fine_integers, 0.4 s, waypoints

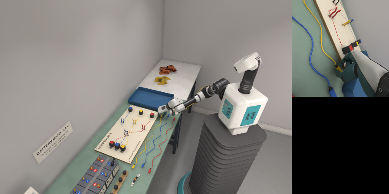R 333 -498 15, -6 -29 -96, 98 -20 0, 4, tips 15 34 124, 16 61 125, 6 44 67, -10 40 59, -21 40 54. Base. Camera 775 764 1200, -18 -79 -58, -97 23 -1
33324,-49789,1494,22692,18624,-3373,364,1502,3375,12358,1591,6077,12463,645,4400,6683,-971,4023,5939,-2126,4010,5406,0,0,0

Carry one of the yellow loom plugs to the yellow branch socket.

33351,-49855,2979,22696,18623,-3375,0,1583,3981,12255,1657,5445,12280,647,4451,6388,-972,4123,5778,-2122,4109,5236,7,-6,0
